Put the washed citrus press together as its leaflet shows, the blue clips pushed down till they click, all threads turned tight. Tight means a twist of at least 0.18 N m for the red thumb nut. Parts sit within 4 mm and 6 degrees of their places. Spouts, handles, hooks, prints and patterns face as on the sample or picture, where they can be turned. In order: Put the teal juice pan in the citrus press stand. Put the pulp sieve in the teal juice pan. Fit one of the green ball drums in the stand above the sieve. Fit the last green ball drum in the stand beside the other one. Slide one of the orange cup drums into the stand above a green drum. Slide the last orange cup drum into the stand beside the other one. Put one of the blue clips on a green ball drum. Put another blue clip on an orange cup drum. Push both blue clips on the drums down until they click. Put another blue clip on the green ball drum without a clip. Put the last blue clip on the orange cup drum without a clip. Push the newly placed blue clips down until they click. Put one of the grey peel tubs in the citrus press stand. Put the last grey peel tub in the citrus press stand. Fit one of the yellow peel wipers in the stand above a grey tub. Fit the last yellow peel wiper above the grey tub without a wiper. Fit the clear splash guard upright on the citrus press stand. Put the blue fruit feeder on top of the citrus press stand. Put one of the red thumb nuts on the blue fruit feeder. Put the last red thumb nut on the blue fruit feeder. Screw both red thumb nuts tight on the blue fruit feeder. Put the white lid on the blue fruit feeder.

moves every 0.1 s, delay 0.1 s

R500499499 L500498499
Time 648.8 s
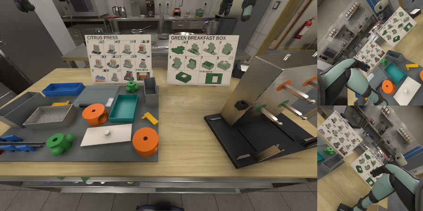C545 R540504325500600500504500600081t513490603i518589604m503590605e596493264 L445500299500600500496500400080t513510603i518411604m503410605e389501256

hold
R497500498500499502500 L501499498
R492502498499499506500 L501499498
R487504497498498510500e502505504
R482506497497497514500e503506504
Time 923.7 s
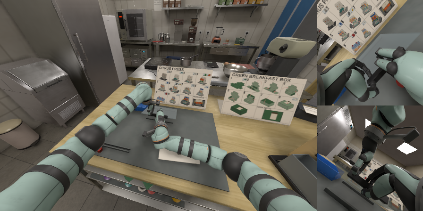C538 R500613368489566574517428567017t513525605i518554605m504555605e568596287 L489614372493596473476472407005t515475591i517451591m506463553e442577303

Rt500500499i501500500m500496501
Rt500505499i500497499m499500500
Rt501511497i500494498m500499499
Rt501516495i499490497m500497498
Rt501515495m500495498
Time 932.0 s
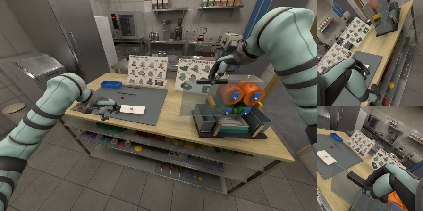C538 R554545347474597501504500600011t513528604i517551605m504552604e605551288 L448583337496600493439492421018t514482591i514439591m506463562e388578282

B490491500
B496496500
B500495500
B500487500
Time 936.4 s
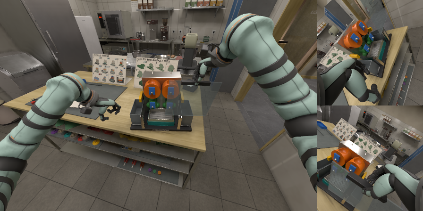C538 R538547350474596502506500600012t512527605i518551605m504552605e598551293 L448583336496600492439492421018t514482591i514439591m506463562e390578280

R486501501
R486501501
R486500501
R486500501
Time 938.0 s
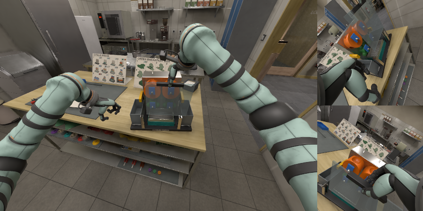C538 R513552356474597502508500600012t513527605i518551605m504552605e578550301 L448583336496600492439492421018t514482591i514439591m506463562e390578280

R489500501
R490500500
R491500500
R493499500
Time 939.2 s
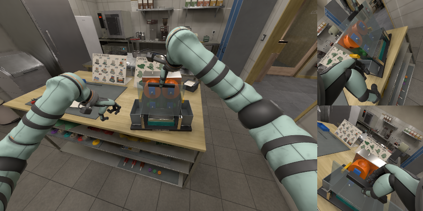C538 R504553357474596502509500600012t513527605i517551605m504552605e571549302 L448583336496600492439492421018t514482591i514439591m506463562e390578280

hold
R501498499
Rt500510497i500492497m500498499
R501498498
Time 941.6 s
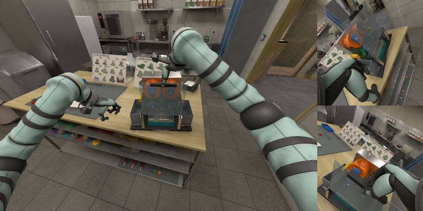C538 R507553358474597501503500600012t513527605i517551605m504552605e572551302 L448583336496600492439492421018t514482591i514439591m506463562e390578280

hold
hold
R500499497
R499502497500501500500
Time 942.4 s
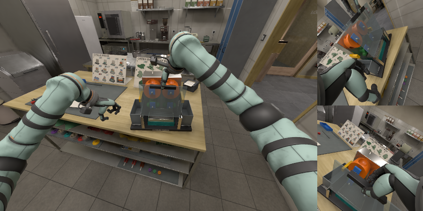C538 R506556358474597501505500600012t513527605i517551605m504552605e573552302 L448583336496600492439492421018t514482591i514439591m506463562e390578280

R501504498t500510497
R501503498
R501501499
hold
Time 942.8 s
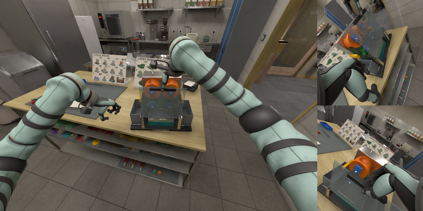C538 R506559358474597501505500600012t513527605i517551605m504552605e573554302 L448583336496600492439492421018t514482591i514439591m506463562e390578280

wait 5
R502497498
hold
hold
hold
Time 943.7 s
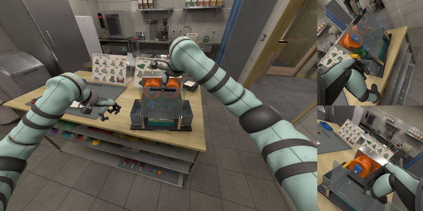C538 R506559358474597501505500600012t513527605i517551605m504552605e573554302 L448583336496600492439492421018t514482591i514439591m506463562e390578280

R501506499
R500515499500501499500
R499521499e497517499
R499524500499500499500
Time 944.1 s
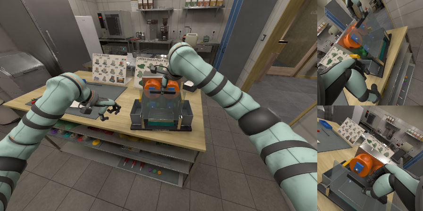C538 R506564358475597501505500600012t513527605i517551605m504552605e573556302 L448583336496600492439492421018t514482591i514439591m506463562e390578280

R499525500499500499500
R499524500499500498500
R499521499
R500517499500501499500
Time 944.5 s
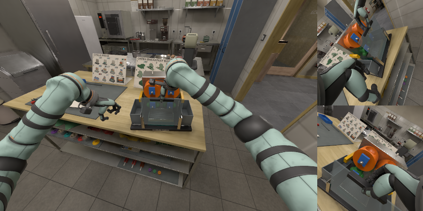C538 R505575358478597500505502600012t513527605i517551605m504552605e573563301 L448583336496600492439492421018t514482591i514439591m506463562e390578280

R500512499
R501507499500500500500
R501503498
hold
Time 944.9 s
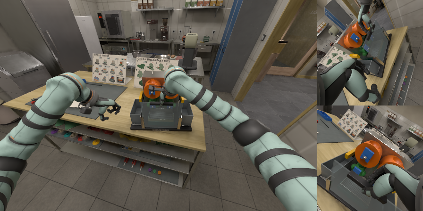C538 R505581359478598500506502600012t513527605i517551605m504552605e573567300 L448583336496600492439492421018t514482591i514439591m506463562e390578280

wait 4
Rt500508498i500494498m500498499
Rt500503500i500498500m500499500
Rt500499500i500501500m500501500
Rt500499500i500501500
Rt500498500i500502500m500502500
R501499499t500498500i500502500m500503500
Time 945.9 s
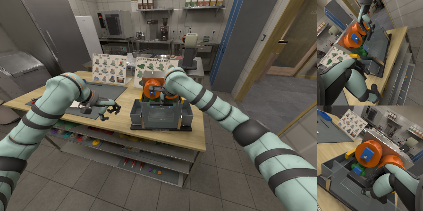C538 R505581359478598500506502600015t513525605i518553606m504553605e573567300 L448583336496600492439492421018t514482591i514439591m506463562e390578280

Rt500494500i500505500m500506500
Rt500490499i500510499m500510500
Rm500507500
Ri500506500
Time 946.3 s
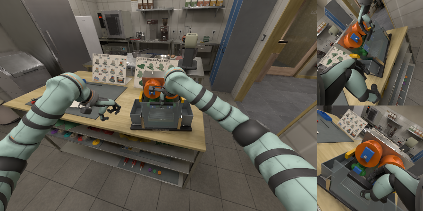C538 R505581359478598500506502600030t512518605i518560605m504562605e573567300 L448583336496600492439492421018t514482591i514439591m506463562e390578280

hold
hold
R501496499
R502487498
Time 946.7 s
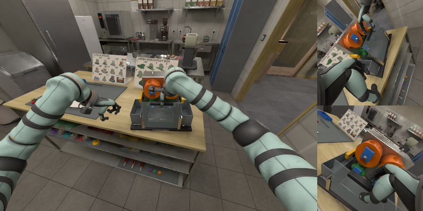C538 R505581359478598500506502600036t512515604i518564605m504563605e573567300 L448583336496600492439492421018t514482591i514439591m506463562e390578280

R506480495500498500500
R522484487501492498500
R538490479502487497500
R546496475501484496500
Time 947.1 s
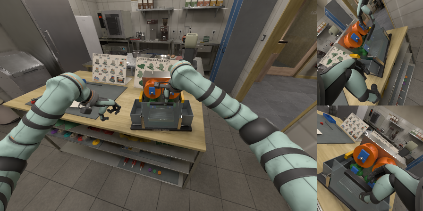C538 R511575355480598499498500600036t512515604i518564605m504563605e577565300 L448583336497600492439492421018t514482591i514439591m506463562e391578280

R548498473501483496500e543511480
R547499473501484496500e541512477
R546499473501484495500e540509475
R546499474501483495500e538507472
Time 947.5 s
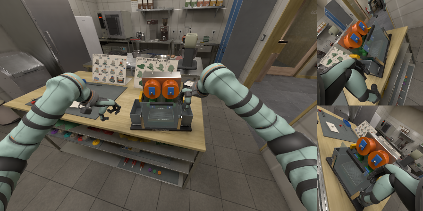C538 R531575344486599498474498597036t512515604i518564605m504563605e596569291 L448583336496600492439492421018t514482591i514439591m506463562e390578280

R545499475501483495500e535506471
R537499479501487496500
R526499485500491497500
R513498492500495499500
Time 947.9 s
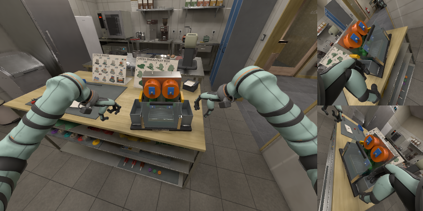C538 R548575335493600498454498589036t512515604i518564605m504563605e611571279 L448583336496600493439492421018t514482591i514439591m506463562e390578280

hold
R500499499
hold
hold
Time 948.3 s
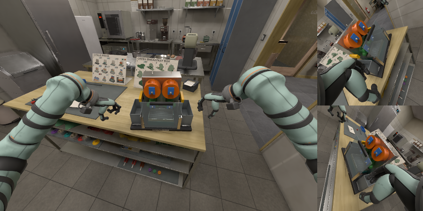C538 R550575333493600498451498587036t512515604i518564605m504563605e614572276 L448583336496600492439492421018t514482591i514439591m506463562e390578280

hold
B500503500
B500511499
B500523497
R494498499500500499500 B500535495
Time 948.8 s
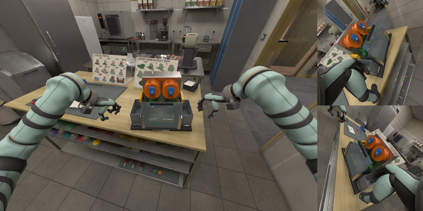C538 R550575333492600498451498587036t512515604i518564605m504563605e612572276 L448583336496600493439492421018t514482591i514439591m506463562e388578280

R492497499 B500545494
B501553493
B501559492
B501562491
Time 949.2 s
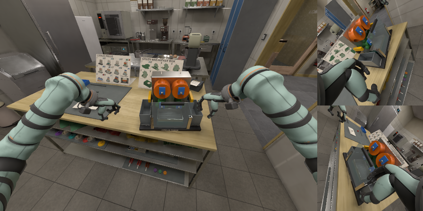C538 R550575334493600498451499587036t512515604i518564605m504563605e613571277 L447583336496600493439492421018t514482591i514439591m506463562e389578280

B500563491
B500562492
B501558492
B501553493
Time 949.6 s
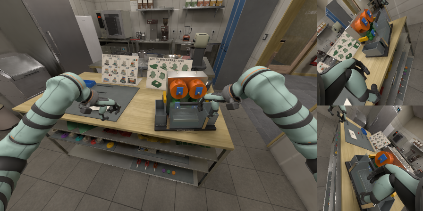C538 R550575333493600498451499587036t512515604i518564605m504563605e614571276 L448583336496600492439492421018t514482591i514439591m506463562e390578280

B500545494
B500534495
B500523497
B500511499
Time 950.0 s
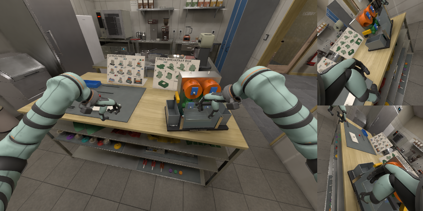C538 R551574333494600498451499587036t512515604i518564605m504563605e616571276 L449584336497600492439492421018t514482591i514439591m506463562e392578280

B502506499
B506509498
B511518497
B516528496
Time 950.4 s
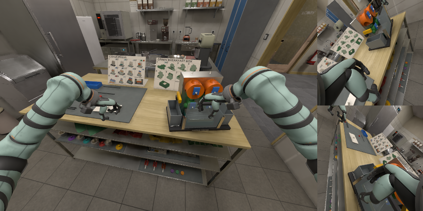C538 R550575334493600498451498587036t512515604i518564605m504563605e612572277 L448583336496600493439492421018t514482591i514439591m506463562e389578282

B521537495
B525544494
B528549493
B530552492
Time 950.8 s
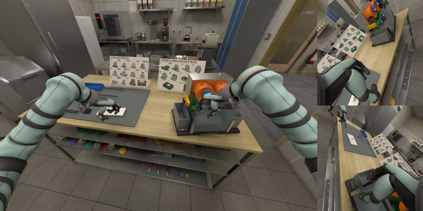C538 R550575334493600498451499587036t512515604i518564605m504563605e613571277 L448583337496600492439492421018t514482591i514439591m506463562e390578281

B532555492
B533557492
B533557492
B532555492
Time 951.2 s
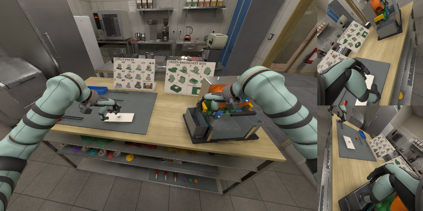C538 R550575334493600498451499587036t512515604i518564605m504563605e613571277 L448583336496600493439492421018t514482591i514439591m506463562e390578281

B530552493
B527547493
B524541494
B520535495
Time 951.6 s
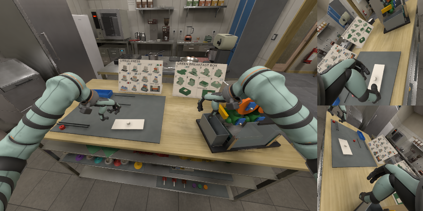C538 R551575333494600498451499587036t512515604i518564605m504563605e615571276 L448583336497600492439492421018t514482591i514439591m506463562e391578280

B515527496
B510517498
B505508499
B502505499
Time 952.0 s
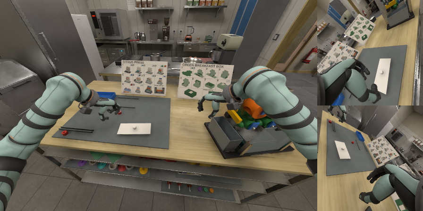C538 R551575333494600498451499587036t512515604i518564605m504563605e616571275 L449583336497600492439492421018t514482591i514439591m506463562e392578279

B504510498
B509520497
B514529496
B518538495
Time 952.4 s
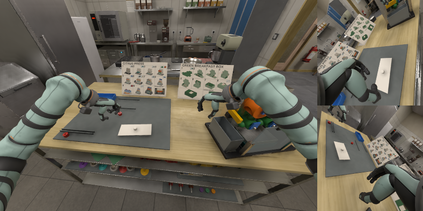C538 R550575334493600498451498587036t512515604i518564605m504563605e609572279 L447582337496600493439492421018t514482591i514439591m506463562e386578283

B521545493
B524551492
B526555492
B527558492
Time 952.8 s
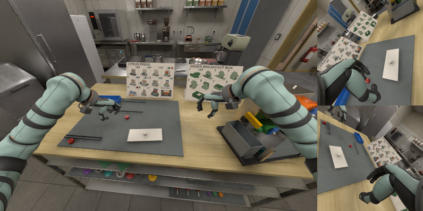C538 R550575334493600498451499587036t512515604i518564605m504563605e613571276 L448583336496600492439492421018t514482591i514439591m506463562e390578280

B528560491
B528560491
B528558491
B526554492
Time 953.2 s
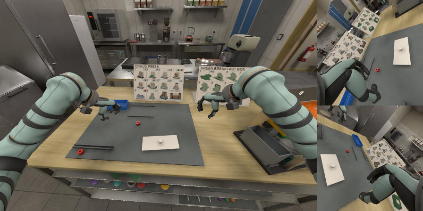C538 R550575334493600498451499587036t512515604i518564605m504563605e614571276 L448583336496600492439492421018t514482591i514439591m506463562e390578280

B523549493
B520543494
B517536494
B513527496
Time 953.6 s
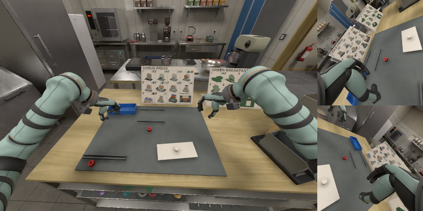C538 R551575333494600498451499587036t512515604i518564605m504563605e615571275 L448583336497600492439492421018t514482591i514439591m506463562e391578280

B508518497
B504509499
hold
hold
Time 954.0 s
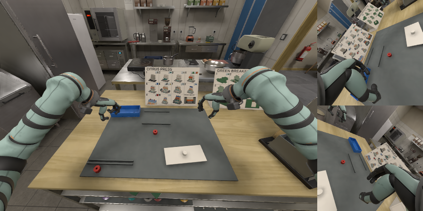C538 R551575333494600498451499587036t512515604i518564605m504563605e615571275 L449583336497600492439492421018t514482591i514439591m506463562e392578280

hold
hold
hold
hold
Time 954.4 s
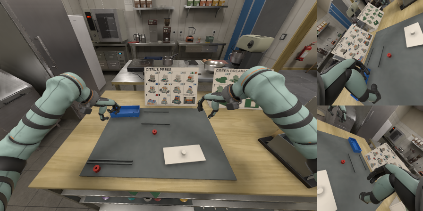C538 R550575334493600498451499587036t512515604i518564605m504563605e613571277 L448583336496600493439492421018t514482591i514439591m506463562e390578281

hold
hold
hold
hold
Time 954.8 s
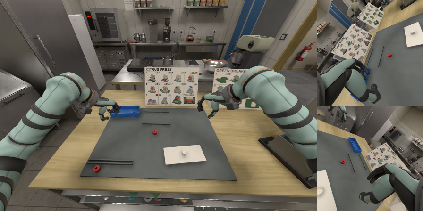C538 R550575333493600498451499587036t512515604i518564605m504563605e614571276 L448583336496600492439492421018t514482591i514439591m506463562e390578280

Lt500501502i500496502m499500502
Lt500512509i499483506m499495515
Lt500527511i501469504m498471532
Lt499539501i504462497m498445530
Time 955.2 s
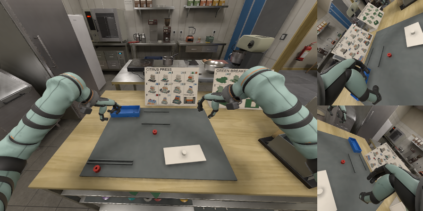C538 R550575333493600498451499587036t512515604i518564605m504563605e614571276 L448583336496600492439492421031t514489597i513428596m505461572e390578280

Lt497537489i505469493m499435512
Lt498523487i503481493m501456498
Lt500511491m501476492
hold
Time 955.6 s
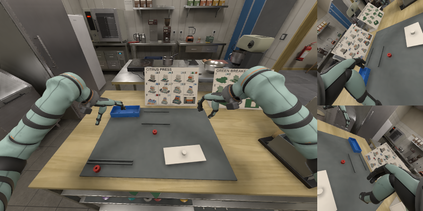C538 R550575333493600498451499587036t512515604i518564605m504563605e614571276 L448583336496600492439492421080t512527593i517391590m503396594e390578280

Lt501501499i500501501m500499500
L499501506500498500500t500493507i500507506m500507507
L498504516501495500500t500488510i500512510m500511509
L497507529502490500500t500489508i500512509m500510508
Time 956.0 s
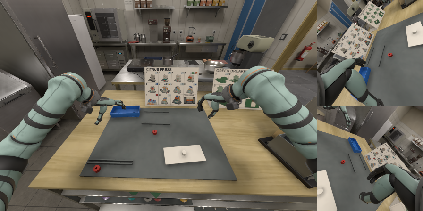C538 R550575333493600498451499587036t512515604i518564605m504563605e614571276 L448584339497600492441492420080t513527593i517394593m504395596e391578281

L495511539502487500500i500507504m500506503e521510514
L494513545502485500500t500501500i500505502m500501500
L495513546503485500500t500508494i500501500m500501500
L495513546503485500500t500503498m500501501
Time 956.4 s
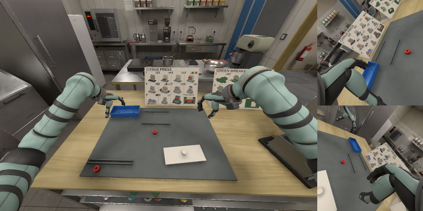C538 R550575333493600498451499587036t512515604i518564605m504563605e614571276 L446589356498600494458493410080t513520599i517404600m504402600e398581286

L494513546503484500500t500498501
L494513546504484500500t500496502
L494513546504485501500t500495502
L494515545503485501500t500495502i500504502m500503501
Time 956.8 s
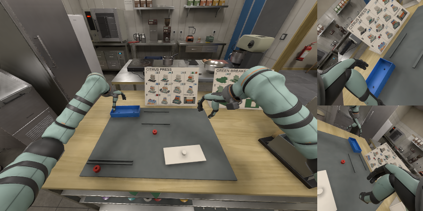C538 R550575333493600498451499587036t512515604i518564605m504563605e614571276 L443596377500600496480496402080t513520598i517404600m504403601e409580293

L495519541503486500500t500501499i500499500m499500500
L496526532503489500500t500499500i501500500m499500500
L497533522503492501500t500494502i500504501m500502500
L498532511t500499501i501500500m500499500
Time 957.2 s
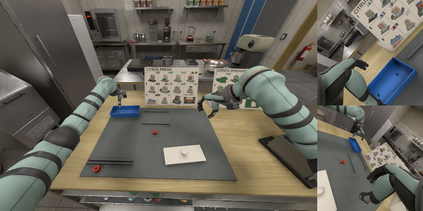C538 R550575333493600498451499587036t512515604i518564605m504563605e613571276 L441607394500600498498498400080t513518599i518404600m503404602e421575300

L498526503t500498501i500502501m500501500
L499515499t500505498i500497499m500498499
L499505498501499500500t500502499
Lm500499500
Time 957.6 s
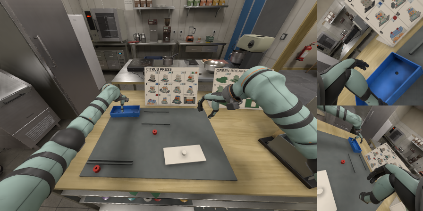C538 R550575333493600498451499587036t512515604i518564605m504563605e614571276 L441617396500600500500500400080t513518599i518404600m503404601e425577300

hold
hold
L500498499
hold
hold
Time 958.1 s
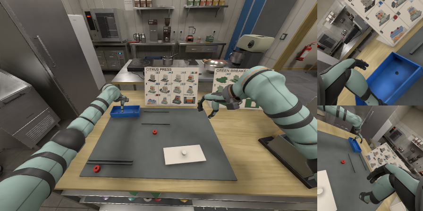C538 R550575333493600498451499587036t512515604i518564605m504563605e614571276 L441617396500600500501500400080t513517599i518404600m503404601e425577300

L500503498
L500509498500499500500
L500512498
L500513498500499500500
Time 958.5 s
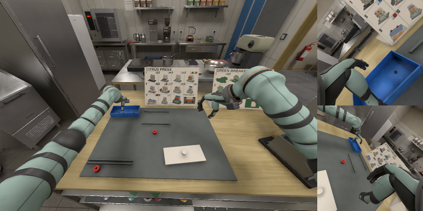C538 R550575333493600498451499587036t512515604i518564605m504563605e614571276 L441620396500600500501500400080t513517599i518404600m503404601e425578300

L500512498
L500510498
L499505498
hold
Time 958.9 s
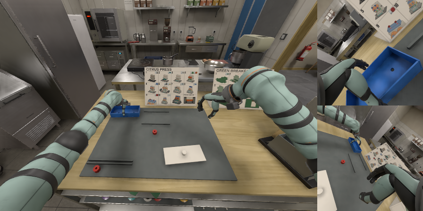C538 R550575333493600498451499587036t512515604i518564605m504563605e614571276 L441625396500600500502500400080t513517599i518404600m503404601e427579300

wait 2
Lt500496503i500505503m500505503
hold
Li500506503m500505503
Lt500493503i500506503m500505502
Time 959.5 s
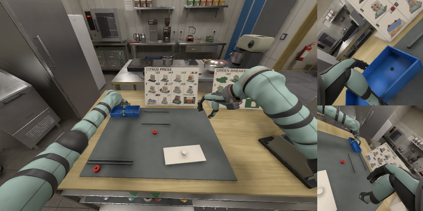C538 R550575333493600498451499587036t512515604i518564605m504563605e614571276 L441625396500600500502500400080t513515601i518407602m503407604e427579300

Lm500505501
Lt500499500i500502500m500505500
Li500500499m500505500
Li500499500m500505500
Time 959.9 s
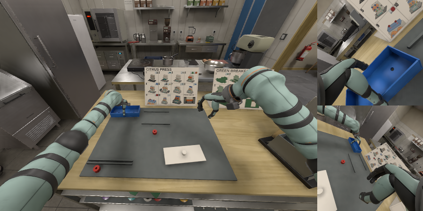C538 R550575333493600498451499587036t512515604i518564605m504563605e614571276 L441625396500600500502500400080t513512603i518410604m503413605e427579300

Lt500494502i500501501m500502501
Lt500480504i500511503m500506501
Lt501467504i499520504m500510501
Lt501464502i499521503m500513500
